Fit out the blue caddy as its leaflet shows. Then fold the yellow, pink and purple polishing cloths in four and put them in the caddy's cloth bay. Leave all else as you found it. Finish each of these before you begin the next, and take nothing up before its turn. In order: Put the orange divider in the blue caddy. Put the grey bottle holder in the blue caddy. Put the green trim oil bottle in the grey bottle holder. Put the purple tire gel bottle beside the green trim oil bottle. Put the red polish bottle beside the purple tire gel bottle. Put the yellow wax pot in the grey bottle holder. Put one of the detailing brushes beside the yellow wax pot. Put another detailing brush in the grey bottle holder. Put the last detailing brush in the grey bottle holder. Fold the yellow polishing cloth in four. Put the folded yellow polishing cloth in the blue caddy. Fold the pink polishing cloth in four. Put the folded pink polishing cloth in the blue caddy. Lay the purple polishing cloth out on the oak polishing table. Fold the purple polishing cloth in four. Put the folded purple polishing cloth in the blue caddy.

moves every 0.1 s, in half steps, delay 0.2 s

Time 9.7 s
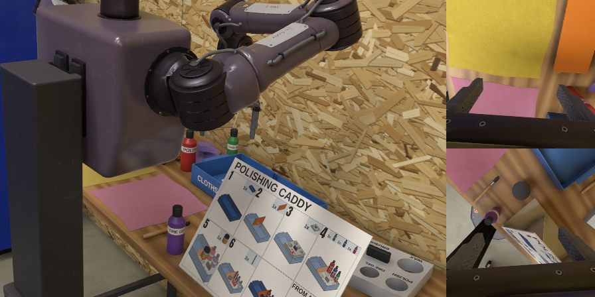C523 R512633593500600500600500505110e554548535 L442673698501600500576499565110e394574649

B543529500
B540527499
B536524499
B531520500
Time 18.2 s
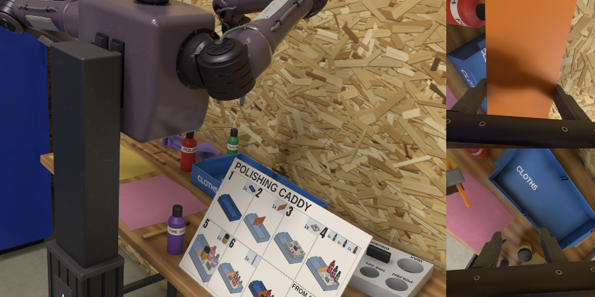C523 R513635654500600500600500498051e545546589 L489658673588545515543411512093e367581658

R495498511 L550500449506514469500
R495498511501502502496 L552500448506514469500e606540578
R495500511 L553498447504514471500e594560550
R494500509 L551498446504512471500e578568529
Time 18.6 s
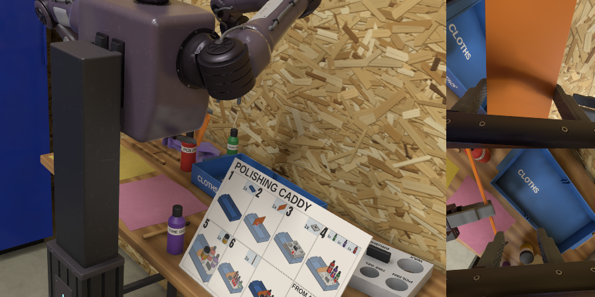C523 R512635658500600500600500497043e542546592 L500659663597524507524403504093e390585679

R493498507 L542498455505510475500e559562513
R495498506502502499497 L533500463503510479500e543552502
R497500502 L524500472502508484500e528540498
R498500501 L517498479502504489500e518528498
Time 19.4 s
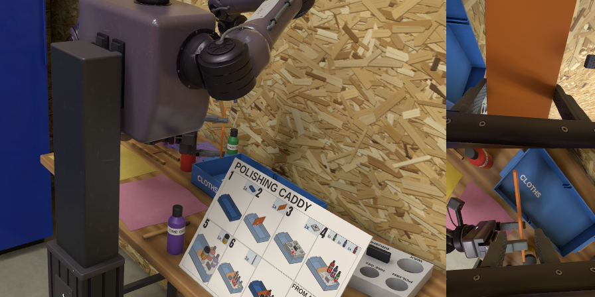C523 R511635661500600500600500496040e539547594 L512659650600500497500400500093e406603682

hold
hold
L501500497
L500500500
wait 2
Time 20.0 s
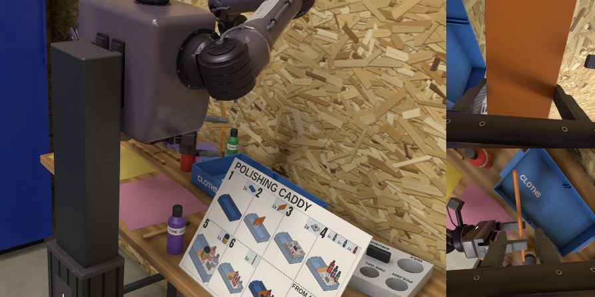C523 R511635661500600500600500496040e539547594 L512659651600500496500400500093e406602682

hold
R499506496
R498514497500500500497
R498522497
R501528497
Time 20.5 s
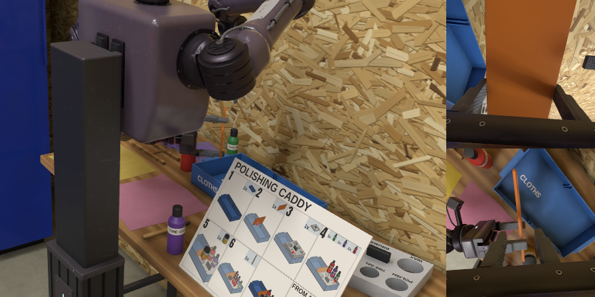C523 R510637661500600500600500496040e539548594 L512659651600500496500400500093e406602682

R499536496500498500497
R498542497500498500495
R498544497e493522512
R498544497e493522512
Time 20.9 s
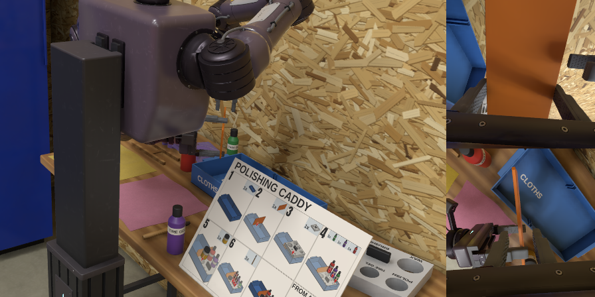C523 R510645661500600500600500496032e539553596 L512659651600500497500400500093e406602682

R498538497e495522511
R499532496 L499500496
R501522497
R501514497500500500497
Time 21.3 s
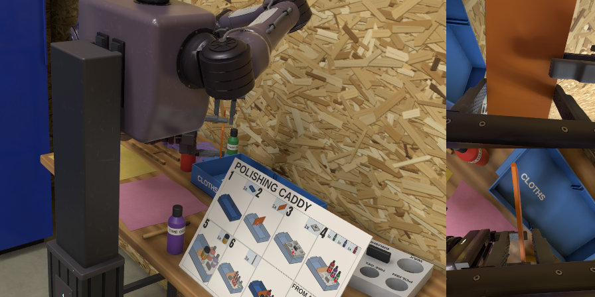C523 R510654662500600500600500496032e539557598 L512659651600500496500400500093e406602682

R499506496
hold
hold
hold
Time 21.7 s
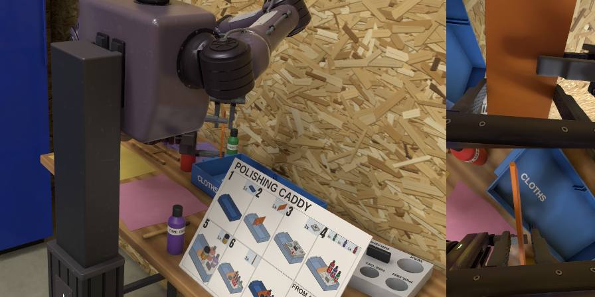C523 R510656662500600500600500496029e539558598 L512660651600500496500400500093e406602682

L501498497
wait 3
R499498496502500499471
hold
R501498497500500500500
hold
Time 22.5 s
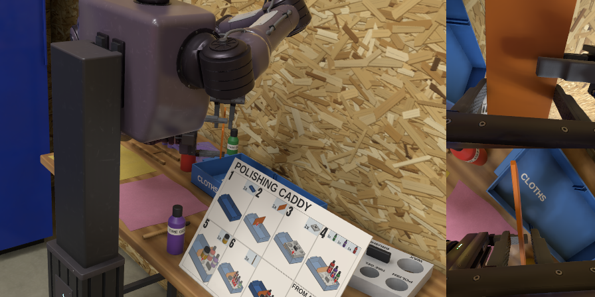C523 R510656661500600500600500496029e539558598 L512659651600500496500400500093e406602682

hold
R499500496
hold
hold
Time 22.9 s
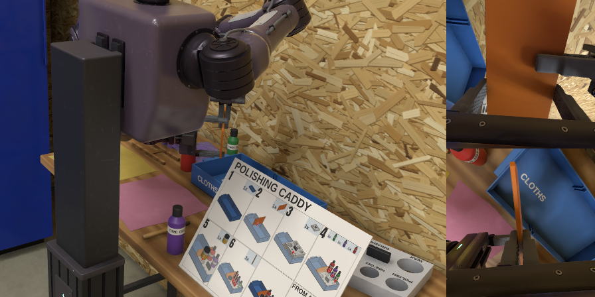C523 R510656662500600500600500496005e539558598 L512660651600500497500400500093e406602682

hold
hold
L501498497502502499517
hold
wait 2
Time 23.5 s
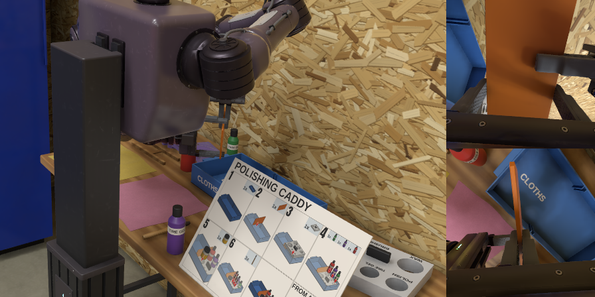C523 R510656662500600500600500496005e539558598 L512660651600500496500400500093e406602682

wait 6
L499498496
hold
L499498496
hold
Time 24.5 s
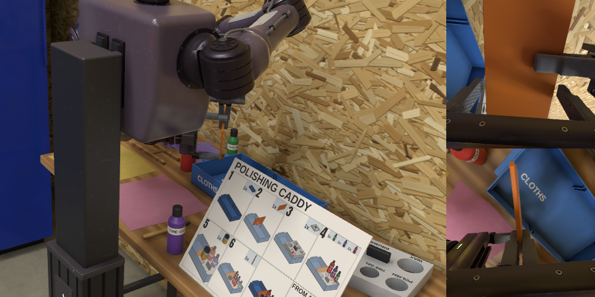C523 R510656662500600500600500496005e539558598 L512659651600500496500400500110e406602682

hold
R505498497 L492498498
R509498496 L483498497e481498493
R515498494 L473500496e469496490
R520498494 L464500498e466492489
R525500495500504500500 L457498498e462488487
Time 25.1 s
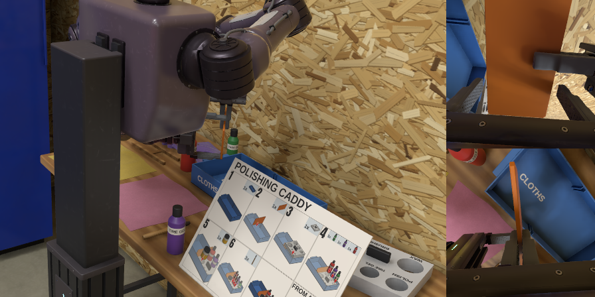C523 R511656662500600500600500497005e540558597 L510659651600500496500400500110e402602681

R530502494500510500500 L451498499
R529506493500516500500 L447500500
R526508492500522500500 L448498499
R526510492502526499500 L456498499e469484487
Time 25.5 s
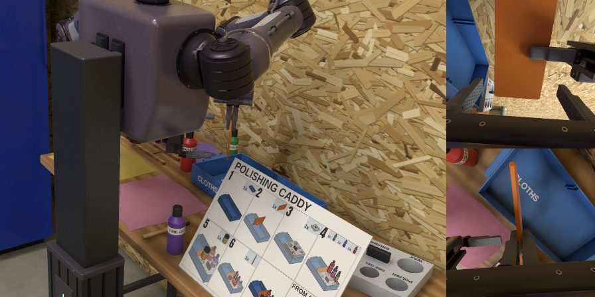C523 R517657661500600500600500491005e543559596 L500659651600500496500400500110e394598678

R523512491502530499500 L463498499
R521512488500532500500 L472498497
R522512490500534500500 L482498498
R523514491500534500500 L491500497
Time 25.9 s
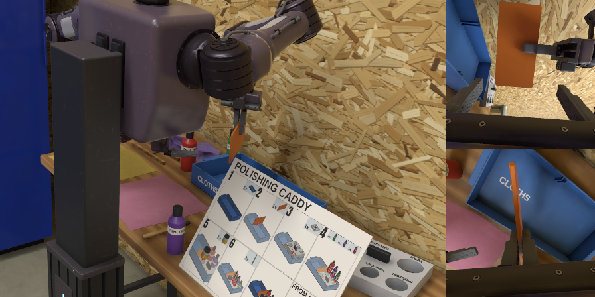C523 R523660660500600500595500470005e547562594 L490659651600500496500400500110e389595676

R523514491500532500500e509512496 L498500497
R522512490500532500500
R522512490500534500500
R522514490502534499500
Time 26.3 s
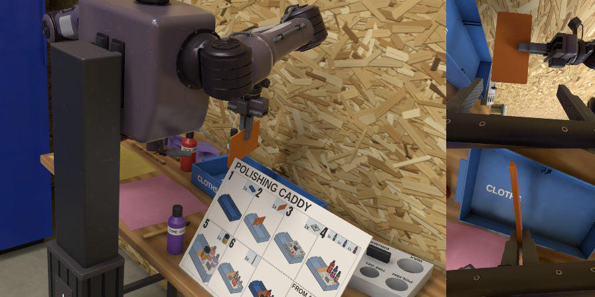C523 R528663658500600500585500447005e550566593 L489659652600500496500400500110e388595676

R520514491503532501500
R519516492501526502500
R516520492500522500500
R512526492500518500500
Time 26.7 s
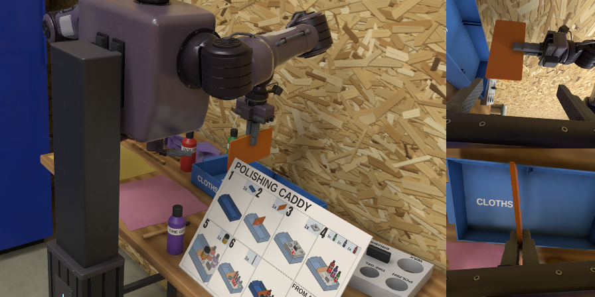C523 R533667657500600500569500427005e553570591 L489659651600500496500400500110e388595676

R507528496500512500500
R502528496
R499524496
R499518496
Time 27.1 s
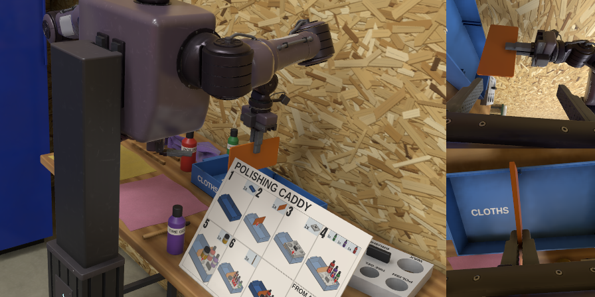C523 R535673656500600500560500420005e554574591 L489659651600500496500400500110e388595676

R501512497e497522502
hold
hold
hold
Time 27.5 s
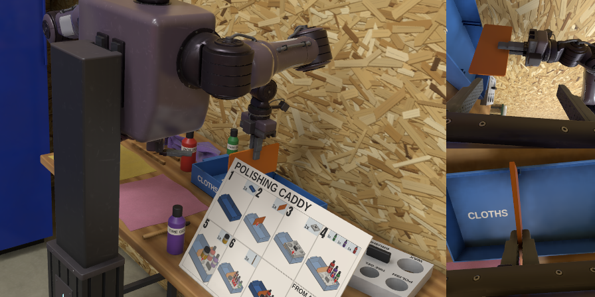C523 R535677656500600500560500420005e554578591 L489659651600500496500400500110e389595676

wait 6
R499500496
R501502497
R501506497
R501508497502502499500
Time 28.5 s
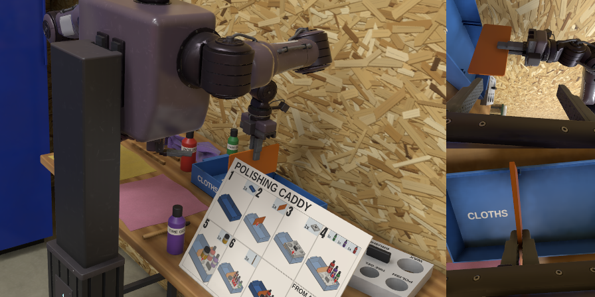C523 R535677656500600500560500420005e554578591 L489659651600500496500400500110e389595676

R501508497
R501508494500500500500
R499508496
R501508497
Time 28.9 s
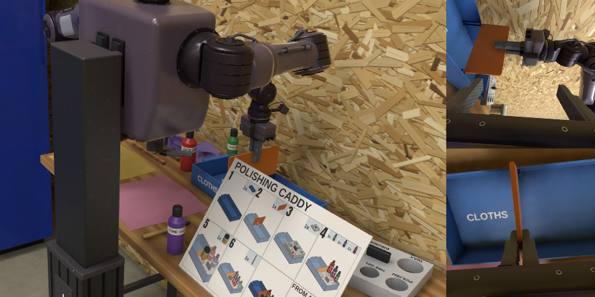C523 R535679657500600500559500419005e554579591 L489659652600500496500400500110e389595676

R501508497
R499510496
R498510497
R499508498
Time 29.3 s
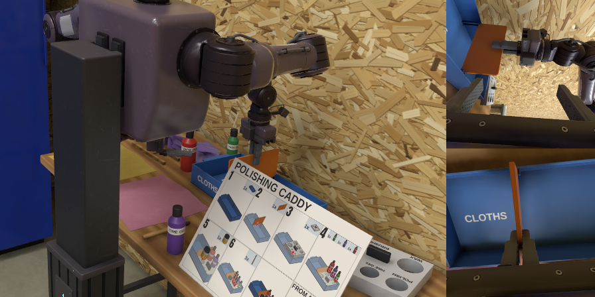C523 R535682656500600500560500420005e553581591 L489659652600500496500400500110e389595676

R501506497
R499508496e496516505
R499510496e497522502
R499508496e497516499
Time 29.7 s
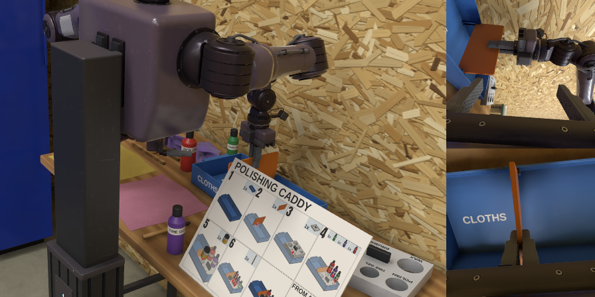C523 R535684656500600500560500420005e553582591 L489659651600500496500400500110e389595676

R501508497
R501508497
R498508497
R498508497
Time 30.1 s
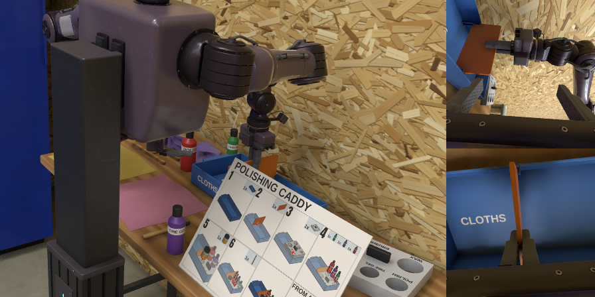C523 R535687656500600500559500420005e552586591 L489659652600500496500400500110e388595676

R501508497
R501508497
R501510497
R501510497
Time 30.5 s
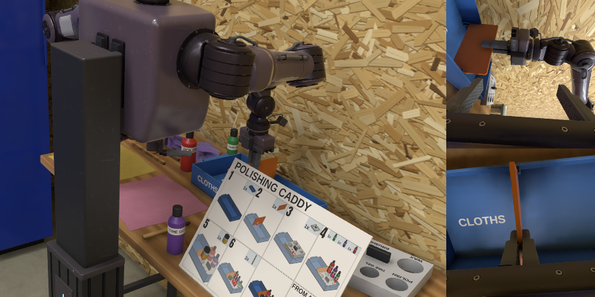C523 R535689656500600500560500420005e552587591 L489659652600500496500400500110e388595676

R499508496
R498508497
R501508497
R501508497e494516502
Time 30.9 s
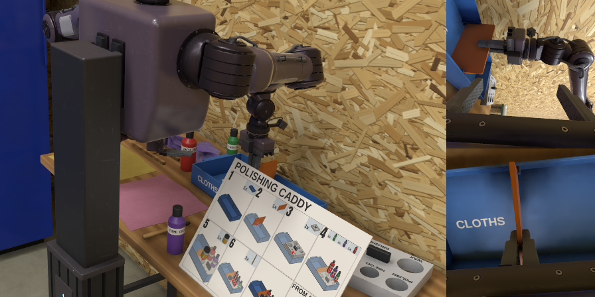C523 R535691656500600500560500420005e551589592 L489659652600500496500400500110e388595676

R501508497e494520499
R499508496e494516502
R501508497
R498508497
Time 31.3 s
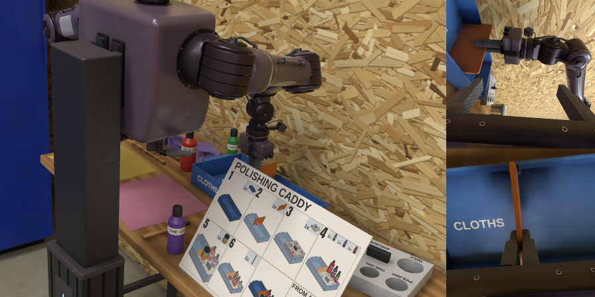C523 R535694656500600500560500420005e550592591 L489659652600500496500400500110e388595676

R498508497
R499498496500500500500
hold
hold
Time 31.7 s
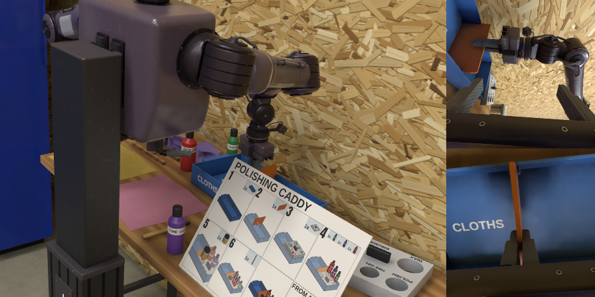C523 R535694657500600500559500420005e550592592 L489659651600500496500400500110e388595676

hold
hold
hold
R498498497502500499536
hold
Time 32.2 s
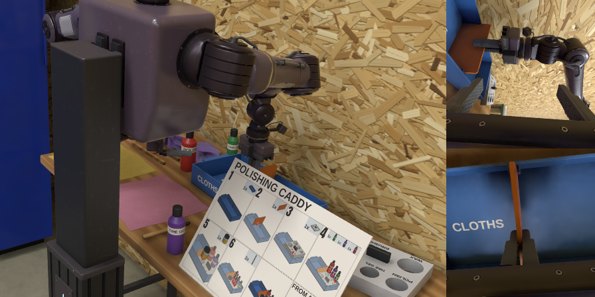C523 R535694656500600500560500420005e550592592 L489659651600500496500400500110e388595676

hold
hold
hold
hold
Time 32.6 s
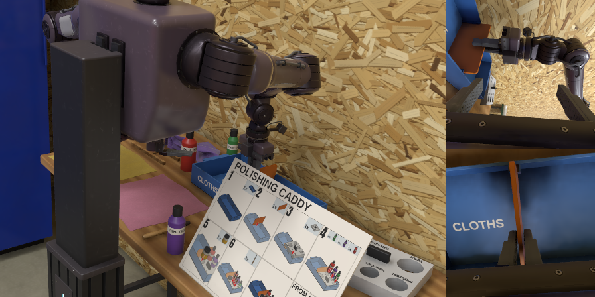C523 R535694656500600500560500420017e550592591 L489659651600500496500400500110e388595676

hold
hold
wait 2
R499490496
R499478496
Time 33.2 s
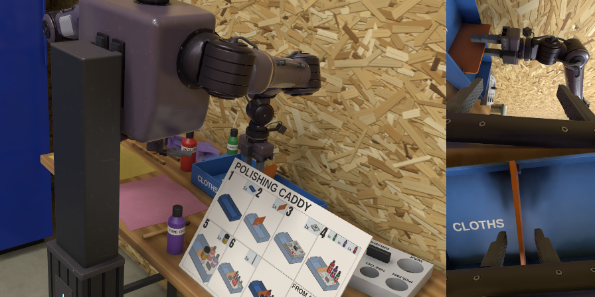C523 R535694656500600500560500420041e550592591 L489659651600500496500400500110e388595676

R501466497
R502458496
R506454491500496500500
R512454485498492501500
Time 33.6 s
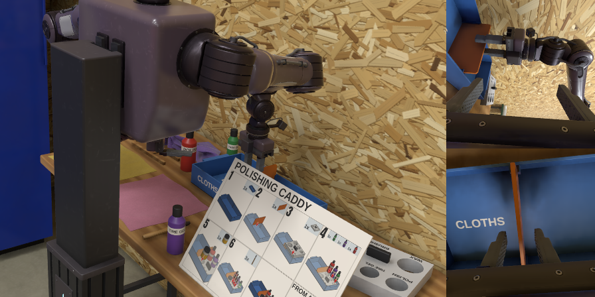C523 R535689656500600500560500420041e553589590 L489659652600500496500400500110e388595676

R519460478498488501500
R526470468500484500500
R534480458500476500500e533474470
R542490452500472500500
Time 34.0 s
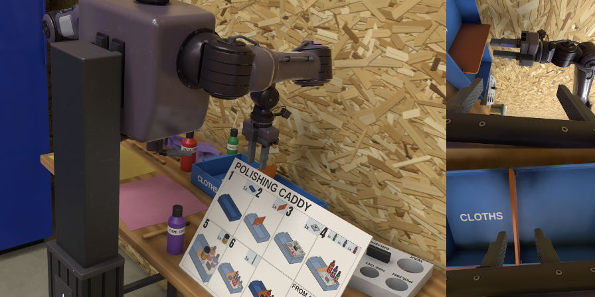C523 R538680653500600500565500424041e559584586 L489659652600500496500400500110e388595676

R545496448500470500500
R546498447500468500500
R548500446500468500500
R548500446500468500500
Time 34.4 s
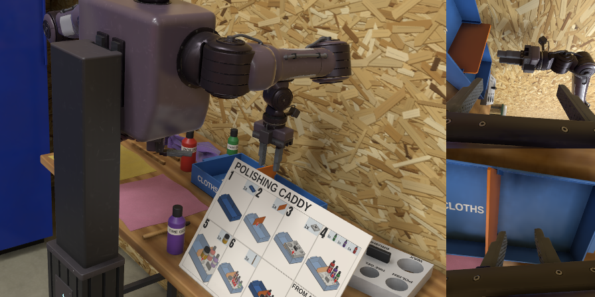C523 R548678643500600500580500440041e567579576 L489659651600500496500400500110e389595676

R546498447500468500500e527482458
R545500445500468500500e524478457
R545498445500468500500
R548498446500468500500
